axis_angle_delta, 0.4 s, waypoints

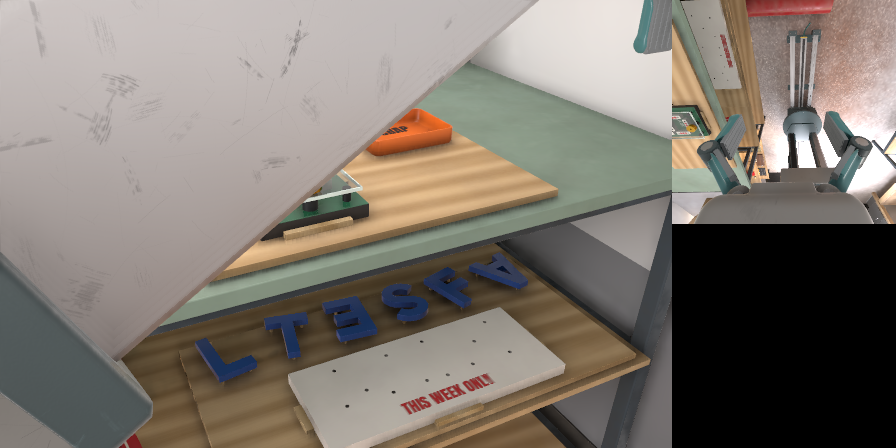R 741 175 241, 0 0 -100, 0 -100 0, 96. Base. Camera 359 -74 347, 36 80 -48, 91 -42 -1

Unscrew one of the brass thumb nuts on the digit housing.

position: -1.2 2.5 -1.0; rotation: 0.00 0.00 -1.00 9.0; gripper: 5.6
base: 0.1 0.0 0.0
